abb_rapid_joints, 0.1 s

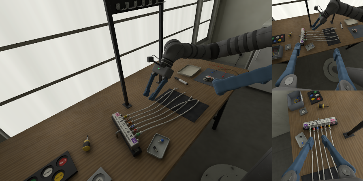R joints 55 34 -51 97 -139 79 -18, 653 -79 179, 43 51 -74, 71 -70 -7, 30. L joints 68 54 -27 142 -124 109 -13, 403 139 413, 47 -53 -70, -82 -55 -13, 124. Camera 562 420 584, 24 -77 -59, -97 -22 -11
T_ROB_R: MoveAbsJ [55.1,34.0,-50.9,96.7,-138.8,79.0,-17.9], vmax, fine, tool0;
T_ROB_R: g_MoveTo 30.1;
T_ROB_L: MoveAbsJ [67.8,54.2,-27.3,141.7,-123.5,108.8,-13.5], vmax, fine, tool0;
T_ROB_L: g_MoveTo 124.0;

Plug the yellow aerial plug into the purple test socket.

T_ROB_R: MoveAbsJ [57.2,27.7,-53.6,82.9,-140.4,76.8,-23.3], vmax, fine, tool0;
T_ROB_R: g_MoveTo 18.1;
T_ROB_L: MoveAbsJ [67.7,54.2,-27.1,141.7,-123.4,108.7,-13.5], vmax, fine, tool0;
